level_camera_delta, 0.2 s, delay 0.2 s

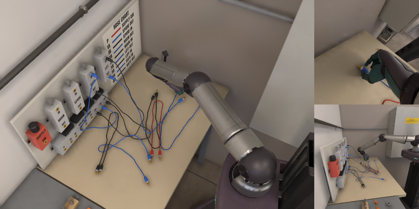R 108 1262 1032, 6 98 20, 96 0 -27, 12, tips 15 28 124, 15 66 126, 7 44 74, -10 40 66, -22 40 59. Base. Camera 1280, 0 80 59, 100 0 0

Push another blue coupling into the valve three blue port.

R500504500500500500496t500504501i500494500m500500500r500500500l500500499 B500500500
